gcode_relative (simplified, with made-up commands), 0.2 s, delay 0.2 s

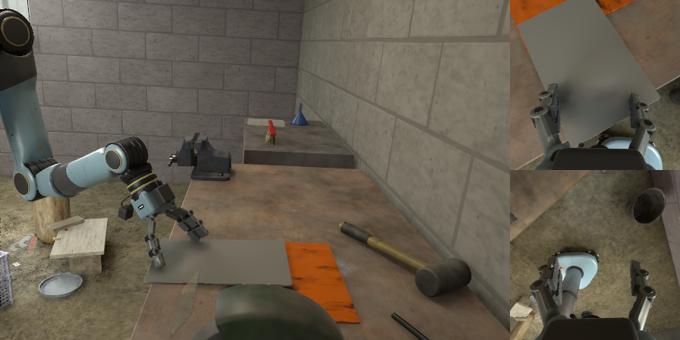R 512 -242 1, -2 0 -100, 0 -100 0, 104. L 540 254 14, 60 6 -80, 0 -100 -7, 104. Camera 1018 -345 433, -45 84 -30, 87 49 5

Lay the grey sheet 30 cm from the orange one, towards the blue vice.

T2 G91 G1 X-14.9 Y-1.6 Z16.3 A4.8 B-2.0 C-6.0 S94.0
